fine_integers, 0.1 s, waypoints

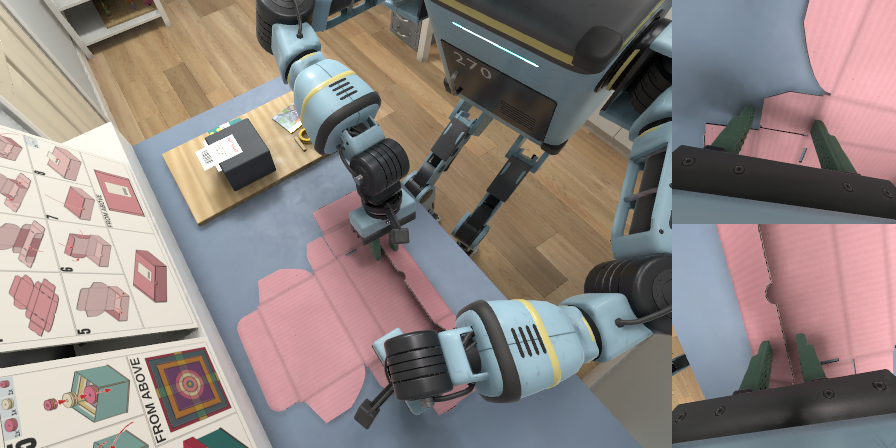R 487 70 37, 10 24 -97, 97 -23 5, 30. L 635 242 14, -2 -4 -100, -23 -97 4, 70. Camera 724 239 687, -28 -38 -88, -73 68 -6
48677,6972,3699,-23465,-18630,-3491,3000,63458,24222,1393,30789,-3541,-168,6983

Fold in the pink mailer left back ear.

48733,6891,2524,-23534,-18698,-3388,3043,63928,23581,1142,30700,-3602,-191,7000
